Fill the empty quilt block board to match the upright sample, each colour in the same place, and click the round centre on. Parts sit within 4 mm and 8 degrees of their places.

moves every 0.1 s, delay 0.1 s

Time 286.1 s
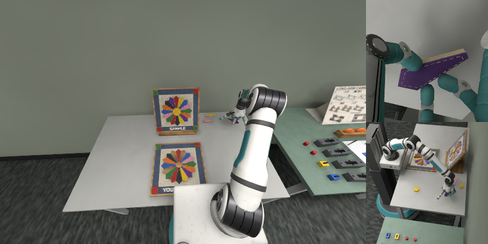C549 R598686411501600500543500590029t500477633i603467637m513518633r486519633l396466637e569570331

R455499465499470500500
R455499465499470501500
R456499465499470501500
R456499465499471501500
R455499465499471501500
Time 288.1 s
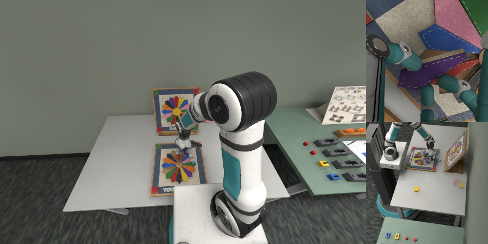C549 R498686349502600499403502475029t500477633i603467637m513518633r486519633l396466637e527540297

R461508493500476501500
R472509496500482501500
R483507497500489501500
R493504498
R498501499500499501500
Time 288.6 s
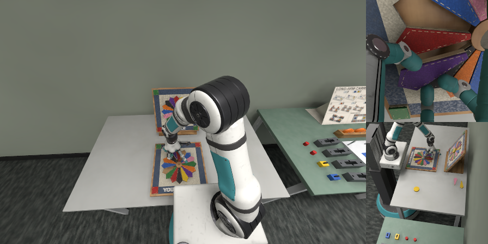C549 R483690345502600499417501444029t500477633i603467638m513518633r486519633l396466637e517544299

hold
R501498500
R502499500
R502503500501501499500
R503506500501502498500
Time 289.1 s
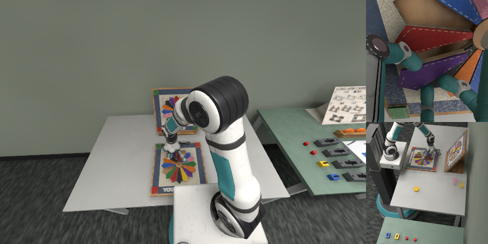C549 R482691346502600499417501444029t500477633i603467638m513518633r486519633l396466637e516544300

R504507498
R504506494501501500500
R505503491
R505500491
hold
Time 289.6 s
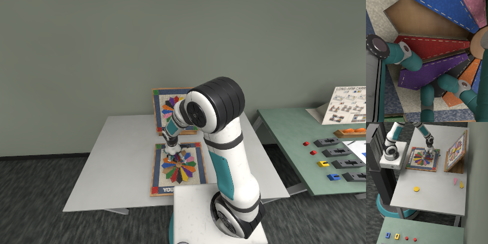C549 R484693344503600500416503446029t500477633i603467638m513518633r486519633l396466637e516545300

R501500498
hold
R501500499i504499497r500498499
R501500499t500501500i501500499m500500499r500499500
R501501499t500499500i500500501m500501500r500501500
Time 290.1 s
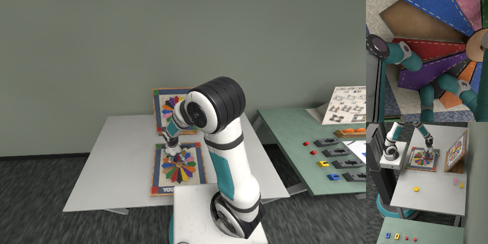C549 R484694343503600500416503446029t500477633i604467637m513517633r486519633l396466637e516545300

Rm501501500
Rt500498500r499501500
Rt500498500m501502500r499502500
R501499500500500500500t500496500m502503500r497503500
R501496500t500496500m503504500r497504500
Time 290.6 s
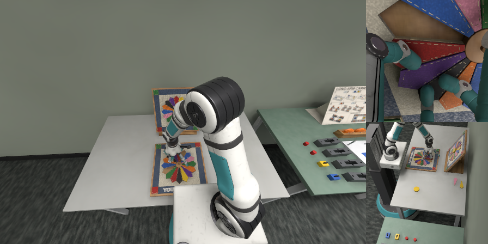C549 R484694343503600500416503446033t500475633i603467638m514519632r485521633l396466637e516545300

R501494499m502503500r498502500
R501495499i502499498l499500500
R501497499i506498495m501501500l495499496
Rt500500499i505498496l494498495
Ri511496491l494498494
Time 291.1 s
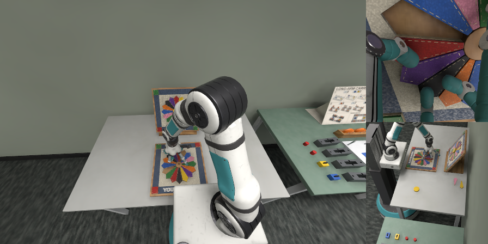C549 R484692343503600500416503446040t500471633i602467639m516522632r483523633l394466635e516544299

Rl495498495
Ri507498494
hold
R502500499i503499497
Rl499500499
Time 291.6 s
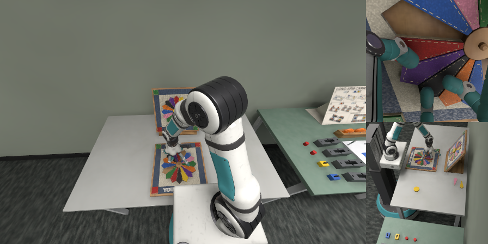C549 R485692343503600500416503446040t500472632i611464631m516522633r483523633l388464630e516544299

hold
hold
R507492500500503500500
R515485500500507500500
R528481502501513500500
R540483506501519500500
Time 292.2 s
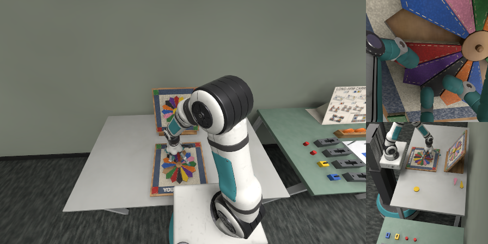C549 R488690343503600500414503450040t500472632i611464631m516522633r483523633l387464629e519542297

R551490510501524501500
R556497515501526501500
R558499521501526500500
R557500526500525500500
R554500532500524500500
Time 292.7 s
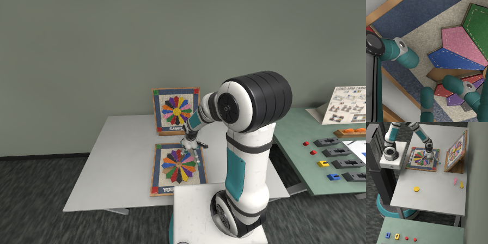C549 R513685350502600500401502490040t500472632i611464631m516522633r483523633l387464629e532539296

R552500536501522499500
R549499541501521499500
R546499545501520500500
R541500549500519500500
R537500552500519499500
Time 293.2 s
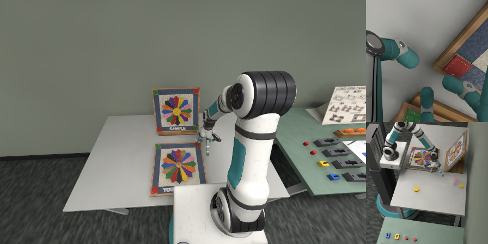C549 R539685370501600500405501530040t500472632i611464631m516522633r483523633l387464629e542543307

R532499555501519499500
R527499556501518500500
R521500558501518500500
R515501559501519500500
R508504555501519500500
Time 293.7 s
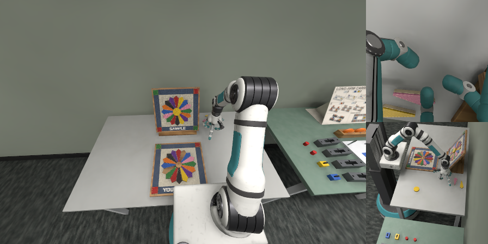C549 R555686400500600499421501561040t500472632i611464631m516522633r483523633l387464629e549556323

R503507547501517500500
R500507533501512500500
R498505519501508500500
R499502508
hold
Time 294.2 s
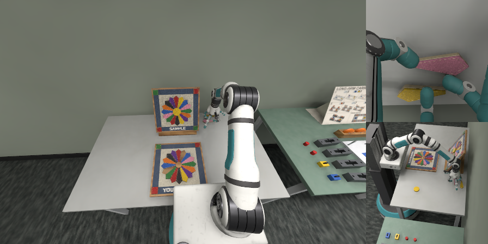C549 R556689422500600499440501580040t500472632i611464631m516522633r483523633l387464629e550572336

hold
hold
R499506499501500500500
R499514499
R499518498
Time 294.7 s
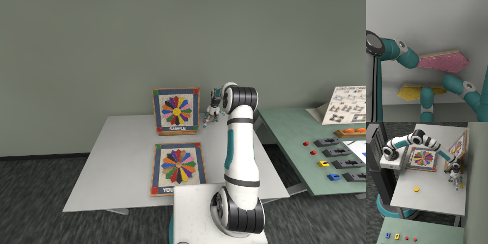C549 R556690422500600500440500580040t500472632i611464631m516522633r483523633l387464629e550572337

R499515499501500501500
R499510499
R500507499
hold
R501500499
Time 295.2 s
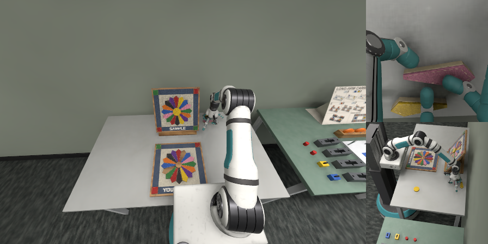C549 R555698422499600501440499580040t500472632i611464631m516522632r483523633l387464629e550576339

R504500499
R508500499
R514500500m500501501
R520499500
R523499500m500501502
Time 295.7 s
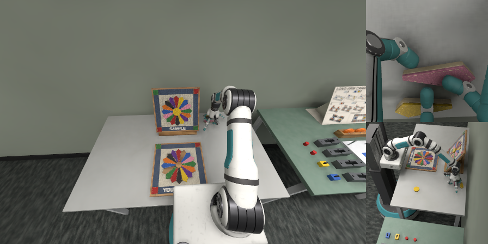C549 R558698423499600501440499580040t500472632i611464631m516522632r483523633l387464629e551576339

R522500500
R517500500
R510500500m501501501
R505500499
hold
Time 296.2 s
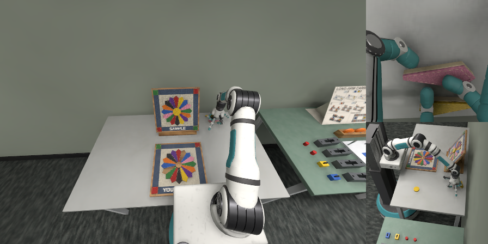C549 R567697423499600501440499580040t500472632i611464631m516522633r483523633l387464629e555577339

hold
hold
R500496499
R500491499
R499487500500503500500
R498486500500508500500
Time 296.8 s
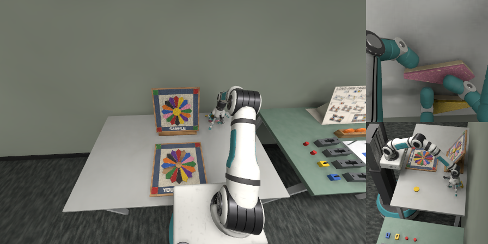C549 R568696423499600501440499580041t500472632i611464631m517523633r483523633l387464629e556577338

R497485501500516500500m499500499
R495486502500523500500
R493491503500529500500
R492496503500532500500
R493499503499531500500
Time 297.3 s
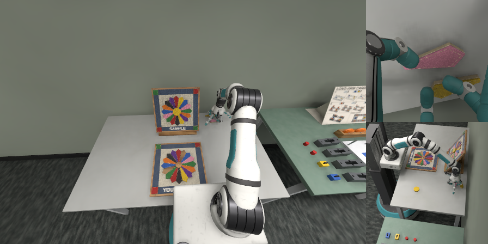C549 R566690424500600501470499595041t500472632i611464631m516523632r483523633l387464629e554574337

R494499503499527500500
R495500501500519500500
R497499500500512500500
R499499499500506500500
hold
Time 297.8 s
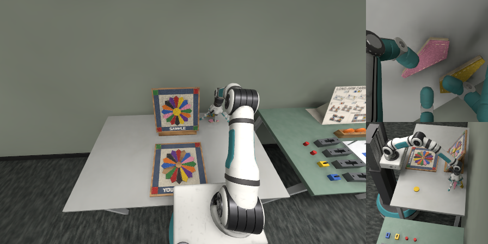C549 R563690425500600500512500599041t500472632i611464631m516523632r483523633l387464629e553575338

hold
hold
R500507500
R500514500
R500517500
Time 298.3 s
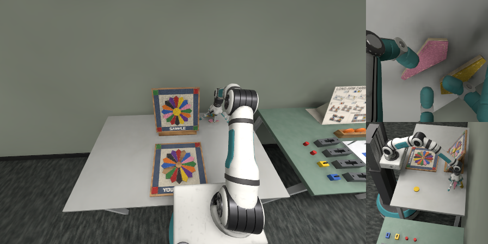C549 R562692426500600500513500599041t500472632i611464631m516523632r483523633l387464629e552576338

R500515500501500501500t500502500m500499500r501498500
R500511499t500505500m498496500r503496500
R501506499r503496500
Rt500504500m497496500r503496500
Rt500504500m497496500r503496500
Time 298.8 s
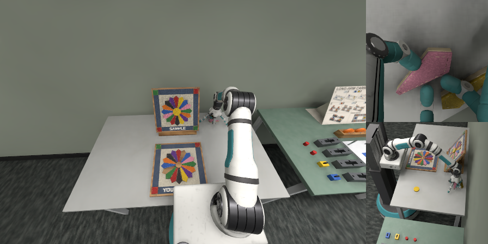C549 R562698426499600500514500599033t500476632i611464631m515520632r486520633l387464629e553580340

R500499499t500499500m501500500r503496500
Rm501500500r503496500
R500500499t500502498i501500499m499498498r501499498l500500501
Ri499500501m498498499r500500499l502500502
Ri498500501l503501503
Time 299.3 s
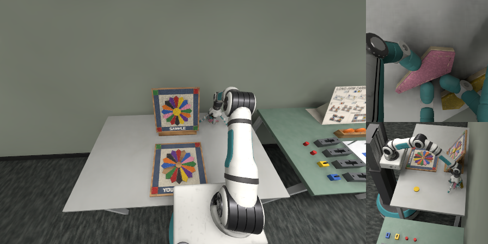C549 R562698426499600501513500599029t500476632i611464631m514519633r489516632l387463629e553580340

R501495499i498500501l506502505
R501489498i499501501m499497499l506502505
R504482494500498500500i496502503l505502504
R507477487500495500500l504501503
R511474473500491500500
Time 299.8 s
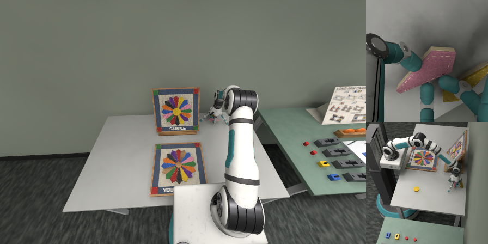C549 R563693424499600501511499599028t500477632i607465634m513519633r488517632l394466635e553577339

R511475459500487500500
R502484448500486500500
R490494442500487500500
R477499441500489499500
R468499444500491499500
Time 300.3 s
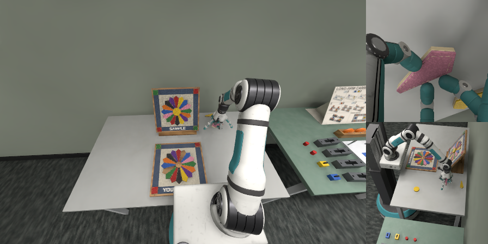C549 R563686400499600502489498599028t500477632i604466636m513519633r488517632l396466636e553558325

R461499448499493500500
R457500452499494500500
R454500454499496500500
R452499456499497500500
R452499457500497500500
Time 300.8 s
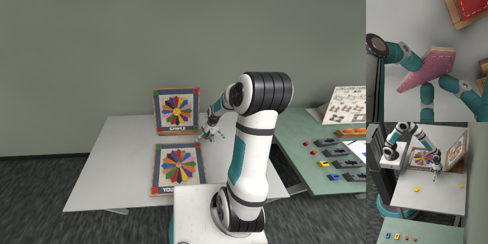C549 R541686374501600501478499598028t500477632i604466636m513519633r488517632l396466636e544545309

R451499459
R450499459500498501500
R450499460499498501500
R450499461499498501500t500501500i499500501m500497499l501500501
R450499461500498500500
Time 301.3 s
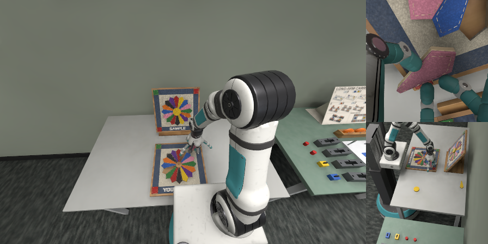C549 R512686350501600502473499596028t500477632i604466636m513519633r488517632l396466636e532539295

R450499461500498500500
R449499461499497501500
R449500460499497501500
R451502460499497501500
R456506463500497501500
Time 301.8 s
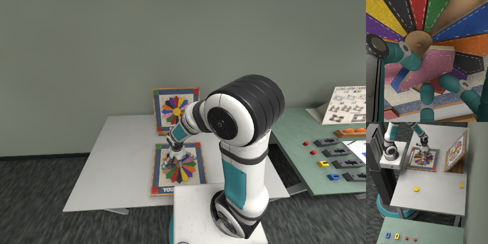C549 R488686331502600502469499595028t500476633i603466637m514518633r488517632l396466637e524538288

R462509469500497501500
R473509478499498501500t500503499r500499500
R483507486499499501500
R492503494
hold
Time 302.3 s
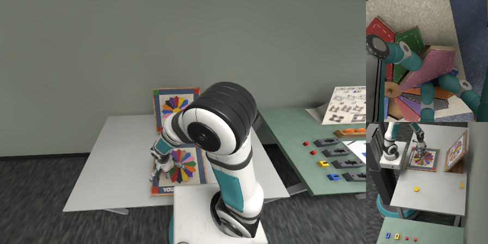C549 R473690318502600502465498594028t500477633i603466637m514518633r488517633l396466637e514540285

hold
hold
hold
R501503501500502499500
R502506502501503498500
